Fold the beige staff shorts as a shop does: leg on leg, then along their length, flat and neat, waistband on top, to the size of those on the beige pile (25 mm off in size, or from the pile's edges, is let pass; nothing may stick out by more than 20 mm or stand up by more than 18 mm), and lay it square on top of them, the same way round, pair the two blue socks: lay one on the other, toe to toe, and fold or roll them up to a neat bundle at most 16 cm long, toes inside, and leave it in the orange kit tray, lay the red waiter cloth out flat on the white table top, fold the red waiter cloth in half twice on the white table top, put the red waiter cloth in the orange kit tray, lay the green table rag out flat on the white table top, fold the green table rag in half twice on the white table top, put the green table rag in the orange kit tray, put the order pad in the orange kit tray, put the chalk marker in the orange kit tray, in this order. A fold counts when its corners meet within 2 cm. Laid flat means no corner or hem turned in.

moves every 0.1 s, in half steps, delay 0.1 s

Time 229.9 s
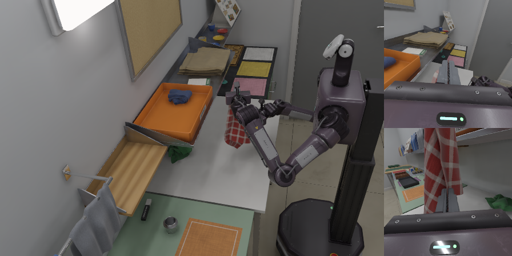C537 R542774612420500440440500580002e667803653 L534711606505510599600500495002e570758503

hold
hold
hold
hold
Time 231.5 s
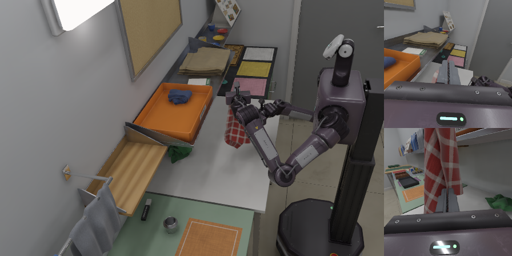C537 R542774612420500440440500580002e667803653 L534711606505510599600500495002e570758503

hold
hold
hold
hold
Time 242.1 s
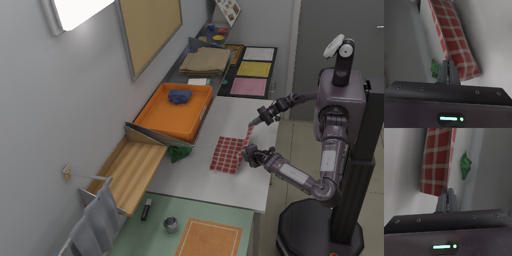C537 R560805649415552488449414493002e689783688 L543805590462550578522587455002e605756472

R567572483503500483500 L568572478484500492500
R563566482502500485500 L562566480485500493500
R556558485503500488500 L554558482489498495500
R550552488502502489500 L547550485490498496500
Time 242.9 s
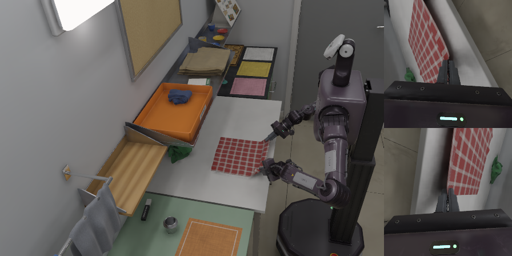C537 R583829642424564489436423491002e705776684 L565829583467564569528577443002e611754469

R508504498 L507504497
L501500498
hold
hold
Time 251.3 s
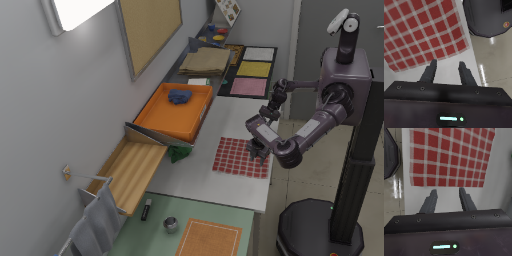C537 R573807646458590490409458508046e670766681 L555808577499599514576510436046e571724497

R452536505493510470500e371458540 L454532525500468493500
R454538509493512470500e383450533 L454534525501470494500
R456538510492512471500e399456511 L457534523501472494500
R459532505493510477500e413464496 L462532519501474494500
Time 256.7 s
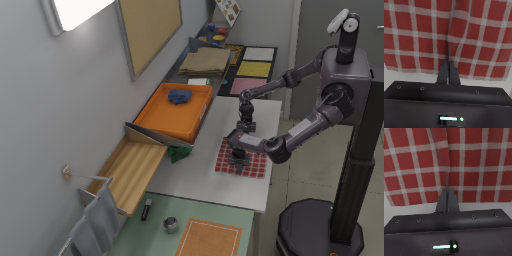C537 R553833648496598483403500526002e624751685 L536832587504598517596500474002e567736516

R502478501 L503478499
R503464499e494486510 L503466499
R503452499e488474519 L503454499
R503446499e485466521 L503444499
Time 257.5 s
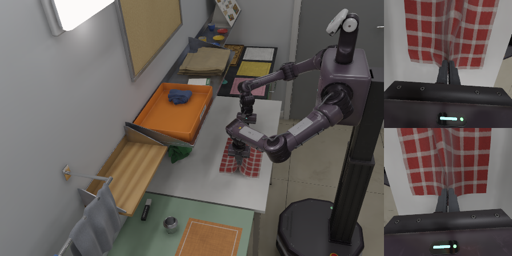C537 R553815648494598483403499526002e622741693 L536815587503598517596502474002e566730511

R497440498504500517500e501458529 L502442497502494515500
R495448497506500518500e501462524 L503448495506492518500
R487454494505496519500 L501454491505488519500
R477458491503492521500 L501458487503486521500
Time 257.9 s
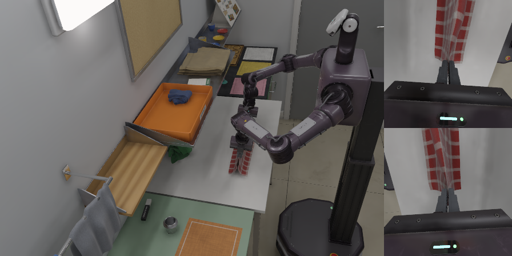C537 R551802648483598486404487526002e623731700 L536802586492598520597513478002e567725504

R468464487503488521500 L502462482503482521500
R461468487502486523500 L503468480505478522500
R457476483502484523500 L502478478502476523500
R457484483503484521500 L502486478502476520500
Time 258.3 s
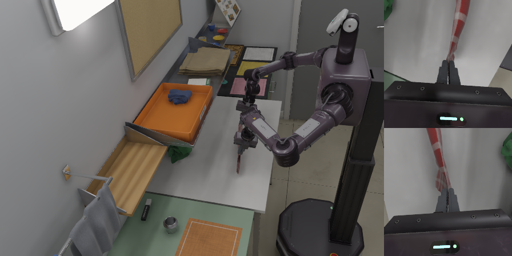C537 R544795646469594487406472518002e623729702 L536794583473594521595529492002e571723496

R454492479502482520500 L499494478500476519500
R451496477500482519500 L498498477498476518500
R449500476498480518500 L498500477499474516500
R446500473498480515500 L496498476499474516500
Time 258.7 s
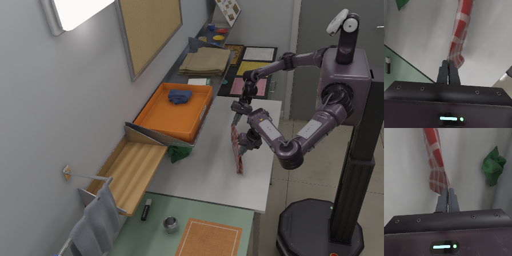C537 R533792641458589483410458505002e621730700 L535792578456589514590543510002e573723493

R443498470498480515500 L495498478498474515500
R443496470499478513500 L494500480497474512500
R445500468498478511500 L492500479496476510500e480498528
R443502467496480510500 L491502480497476508500e475488529
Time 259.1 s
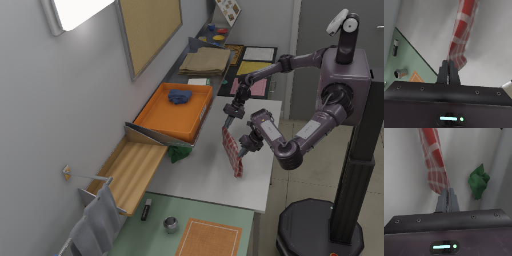C537 R520793635452584475415448491002e616731695 L533792573445584504581552527002e572725496

R447504467497480508500 L490504482497478508500e476484532
R452504471499482506500 L491506485497480505500e473476533
R461504476500486504500 L493504489498482503500e473474533
R471504482498488503500 L495504490498486503500e475472525
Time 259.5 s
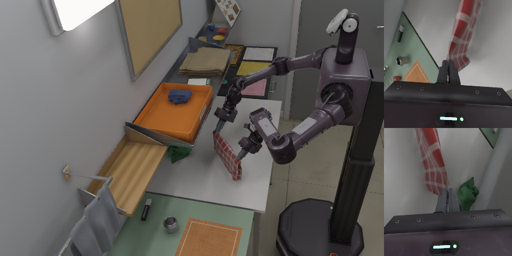C537 R508794628452581466420444480002e608730687 L531794569441581493573556538002e567721502

R482502487499492502500 L497502493499492502500e485478517
R491498492499496502500 L499500497500494500500e491486511
R498498496
hold
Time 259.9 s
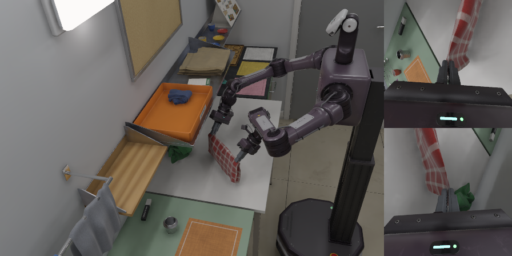C537 R503795625453580462422442475002e604729682 L529795567441580488569558543002e564717506

hold
hold
hold
hold
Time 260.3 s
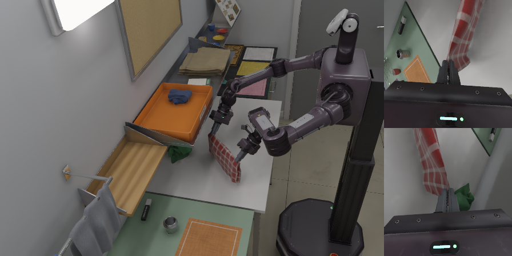C537 R502795624453580462422442475002e604729681 L529795567441580488569558544002e564716506

hold
R503496502
hold
hold
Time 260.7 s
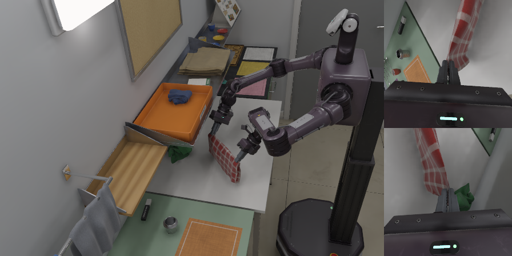C537 R502795625453580462422442475002e604729681 L529795567441580488569557544002e564716506

hold
hold
hold
hold
hold
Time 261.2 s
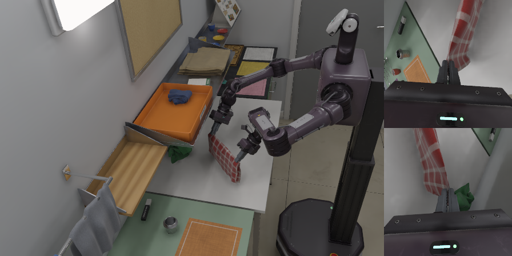C537 R502795625453580462422442475002e604729681 L529795567441580488569557544002e564716506

hold
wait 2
R508506503 L508504503e495494509
R511512505 L513510506e492494514
R516516508 L515514509e490494520
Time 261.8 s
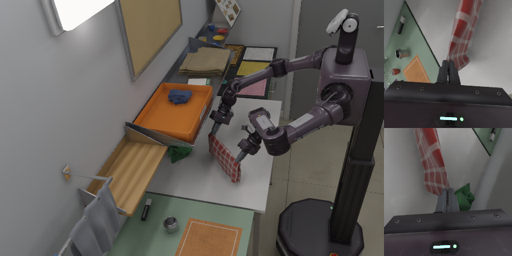C537 R503796625453580462422442475002e604729682 L530796567441580488569557544002e563716506

R521516511 L521516511e489492526
R529518513501500503500 L529518513498500503500e483494539
R535520515500500504500 L534520517e481494549
R541526518498500503500 L540524520498498503500e476490565
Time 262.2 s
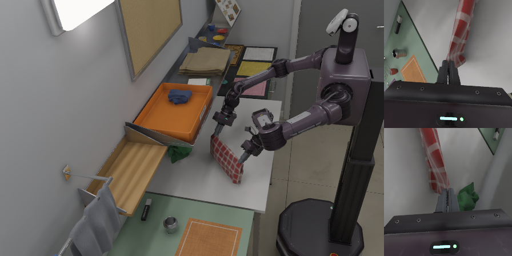C537 R508800627452579462423441475002e608731685 L535800569440579487569559543002e561714512

R544532520498500503500 L544530520498498503500e478486585
R547540522497500505500 L546540521497498505500e481492599
R549548523497500505500 L547546522497498505500e490502607
R551552524498500503500 L552550523e501506609
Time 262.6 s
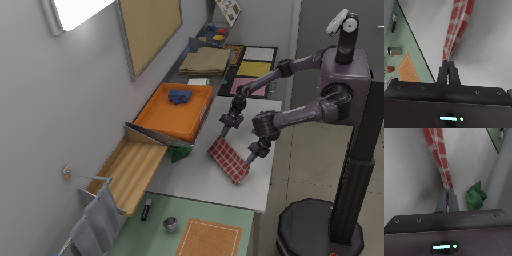C537 R517808632450577461424439477002e616736692 L544808574438577485566561543002e556712530

R552554523500500504500 L552552523500500504500e513516609
R548552521499500506500 L550552522499500506500e521528603
R547550520497502505500 L548550521498498503500e529532591
R543546517498502503500 L543546517498498503500e532528581
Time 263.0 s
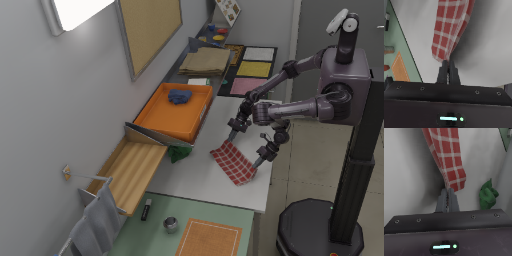C537 R528820637447575460427436478002e627741697 L555820579435575484564564542002e559716554

R537540516500500504500 L540540515e535526569
R530530512 L532530513499500502500e528524546
R525520509 L525522509e521520527
R518512504 L518514504e512512515
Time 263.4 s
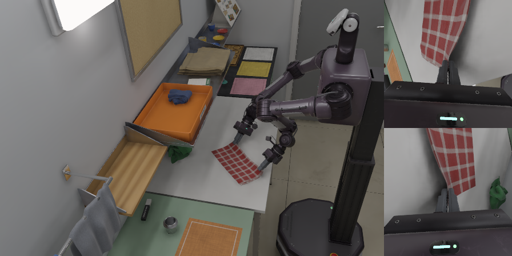C537 R535828640445573460428434479002e634743699 L562828583434573483562566542002e566723569

R511508502 L511508502
R506504501 L507504500
hold
hold
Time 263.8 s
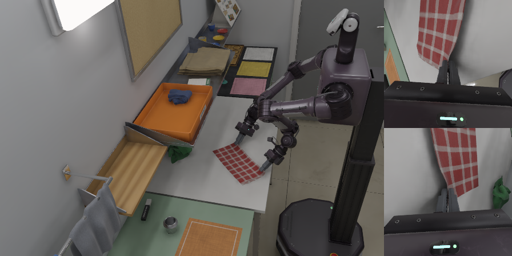C537 R537830641445573460428434478002e636744700 L564830584434573483563566542002e568725571

hold
hold
hold
R499498494 L499498494
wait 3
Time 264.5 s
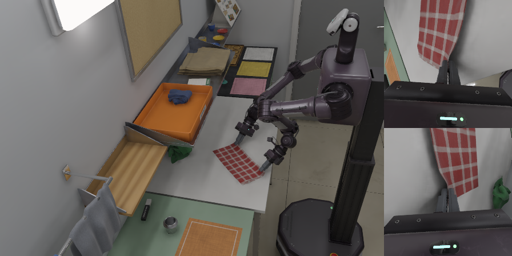C537 R537830641445573460428434479002e635744700 L564830583434573483563566542002e568725571

R497494498500500500514 L499496494500500500514
R493490496500500500520 L495492492500500500520
R491490495 L495490492
R496492495 L497492493
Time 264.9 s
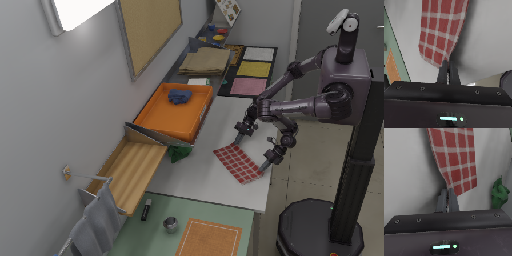C537 R536829641446573460427435479002e635744699 L563829583434573483563566541006e567724570

R498494496 L496496495
L499496497
R507494500 L506494501
R515490502501500498500 L513492506502500497500
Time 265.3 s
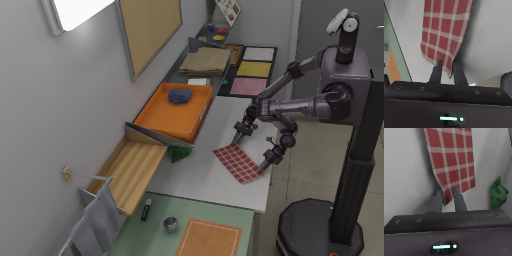C537 R535828640445573460428434479022e634743699 L563828582434573483563566542022e566723570

R524486508504500493500 L521486508504502493500
R527478510505500489500 L524478508506504490500
R526470507508502484500 L516472505508508484500
R526466507509504477500 L504468500509514477500
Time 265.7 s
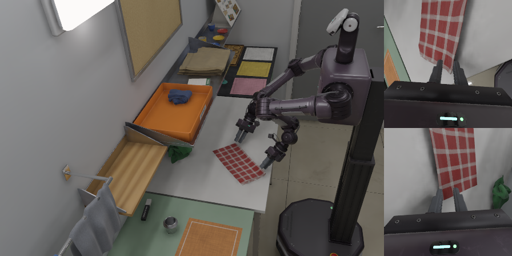C537 R540825642450578462423440477022e636741702 L567824584439578487568560542022e565720568

R520464503509508477500 L493468496509518477500e458434413
R514466500509512477504 L481468493508520479504e462440387
R515468495506516478500 L470468491508522479500e475446362
R513468494504520482508 L463468491510526480508e491450348
